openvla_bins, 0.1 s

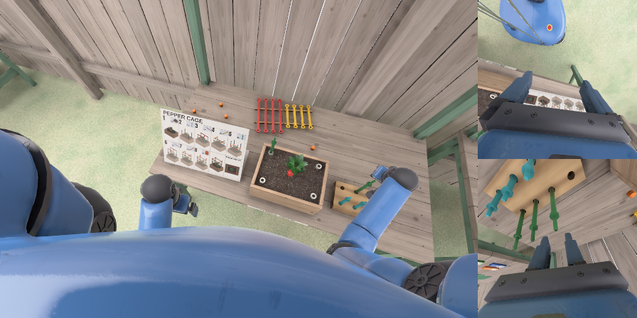R 571 76 850, 32 6 95, -75 -59 29, 31. L -199 173 716, 0 44 90, -98 -17 9, 94. Base. Camera 1699, 0 -44 -90

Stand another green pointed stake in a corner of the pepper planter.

128 130 131 128 128 128 84 128 128 128 128 128 128 255 128 128 128
